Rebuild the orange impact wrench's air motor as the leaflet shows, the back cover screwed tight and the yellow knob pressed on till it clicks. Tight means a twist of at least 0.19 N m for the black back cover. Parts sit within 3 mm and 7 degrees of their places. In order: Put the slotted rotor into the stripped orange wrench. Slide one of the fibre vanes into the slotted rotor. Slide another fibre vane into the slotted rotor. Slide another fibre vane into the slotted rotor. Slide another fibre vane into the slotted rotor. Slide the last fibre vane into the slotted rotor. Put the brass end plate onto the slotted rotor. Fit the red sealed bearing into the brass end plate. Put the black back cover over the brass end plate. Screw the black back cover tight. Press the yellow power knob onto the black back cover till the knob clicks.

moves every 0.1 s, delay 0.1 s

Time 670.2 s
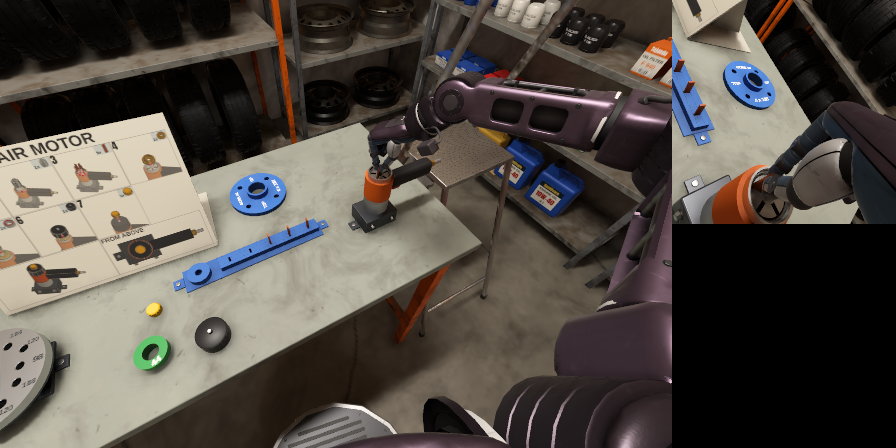C552 R521596366495600503416494554000t513532605i515543605m506537556r491535549l482534545e587542305

R499505499
R500506498
R500506498
R499505499
R499504499
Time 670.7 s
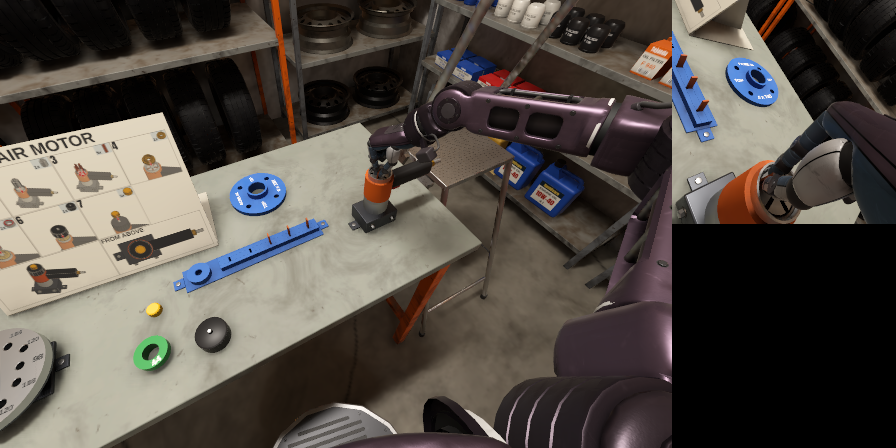C552 R521599366495600503416494554000t513532605i514543606m506537556r491535549l482534545e587543305

hold
hold
hold
Rt501505499i500498499
R499498499t501500500i500501500
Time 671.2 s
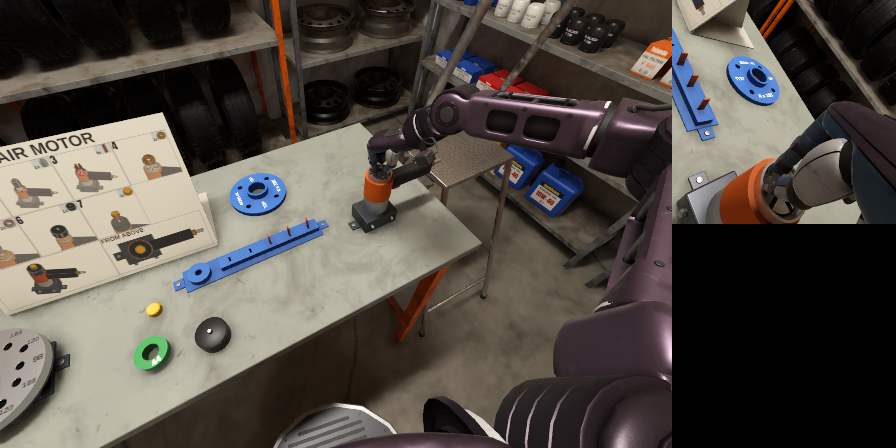C552 R521600366495600503416494554000t513532605i514543606m506537556r491535549l482534545e586543305

R499497499t500498500i500502501
R499495499t500496500i500504501
R496486497500498500500t500491499i499513500m500500502r500500502l500500501
R490477496500496499500i498516500m500500504l500499503
R475482491500490499500t500497500i499509499m500500505
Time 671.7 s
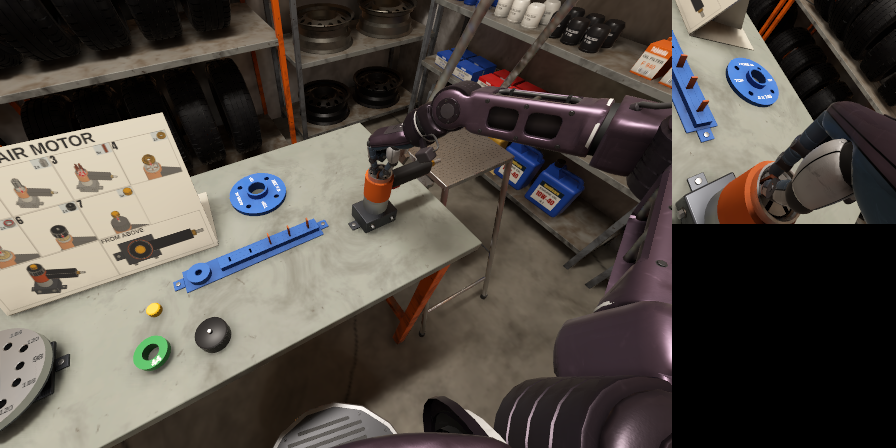C552 R520598366495600503416494553002t513527605i514547607m506537556r491535549l482534545e586543305

R461494487500484499500i499502499m500499503r500500502l500500502e481496515
R453502486500480499500m500500502e473498520
R453504486500479499500i500498500r500500502l501500501e471501520
R455507485500480499500l501500501e470505519
R457509486500481499500i500499500m500500501r500500502l500500501e468506518
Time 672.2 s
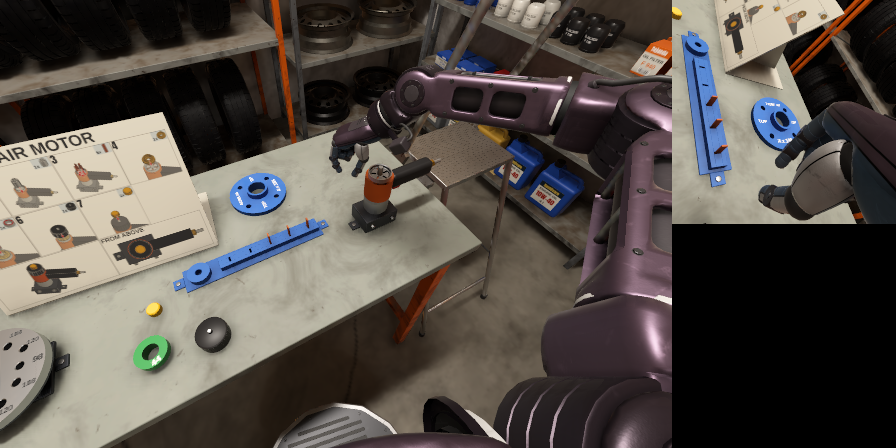C552 R502594360496600501404496528009t513524605i513555605m506537561r491535553l482534548e576541313

R458514486500480499500l500500501
R459517487500480499500
R461522487500480499500r500499501
R463525488501480499500
R465528488501481500500l501500501
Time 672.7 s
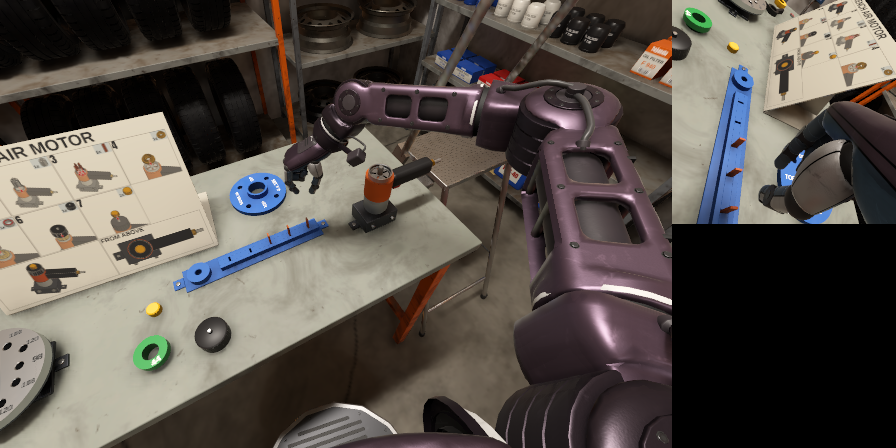C552 R481602354498600500400498492009t513524605i513554605m506536562r491534555l482533549e558547322

R466531488500480499500
R467533488500480499500e456524503
R469533489501482499500l500499500e455521501
R477531492501487500500
R488527495501493500500
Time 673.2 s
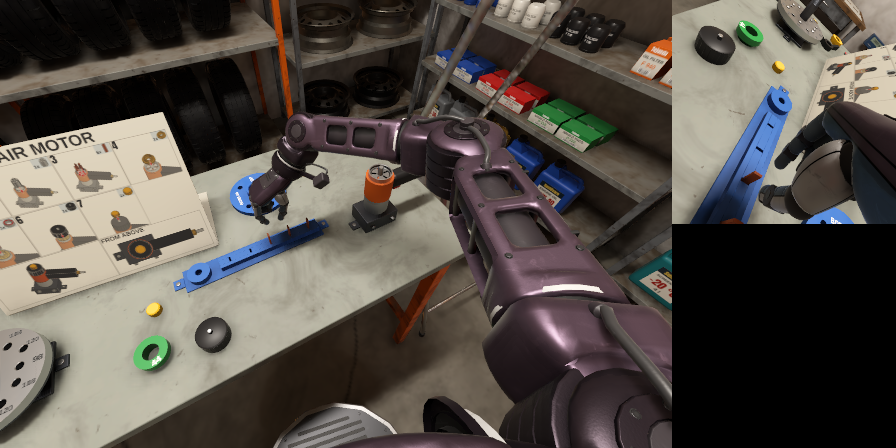C552 R464619349500600500409500458009t513524605i513554605m506536562r492534555l482533550e536559325

R496516497
R499506498
R499500499500500500500
hold
hold
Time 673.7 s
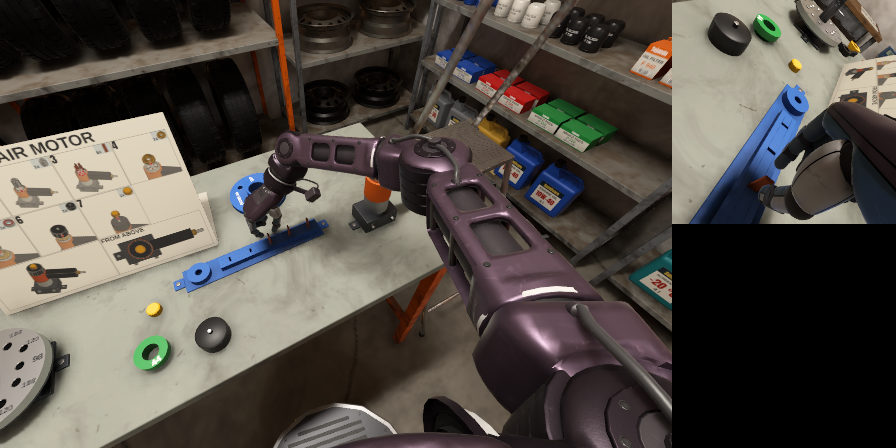C552 R461626348500600500412500453009t513524605i513554605m506536562r492534555l482532550e531564324

hold
R500506499t499506500i500495500
R500512499
R499510499t500506500i501495500
R499503499t501506500i501494500
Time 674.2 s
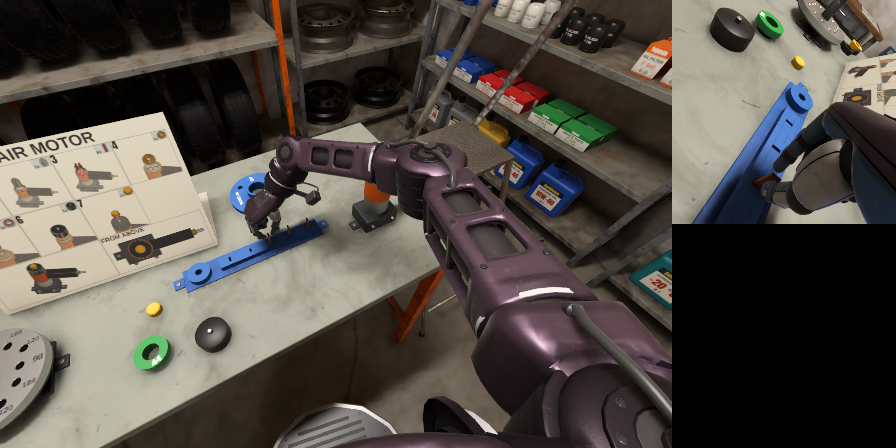C552 R461629348500600500412500453002t512529605i513550606m506537562r492534555l482532550e530566323

Rt500506500
Rt500506500i500494500
Rt500503499i500497499
Rt501506497i501493497m500500498r500500499l500501499
Rm500500497r500500497l501500498
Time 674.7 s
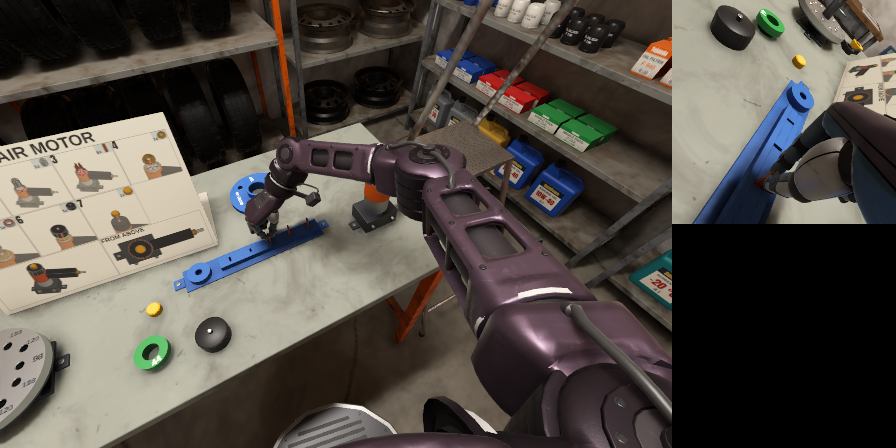C552 R461629348500600500412500453000t512533605i514546606m506537562r492534555l482532550e530566323

Rt501508498i501492498l501500498
Rt501508498m500500497l501500498
Rm500500497r500500498l500500498
hold
hold
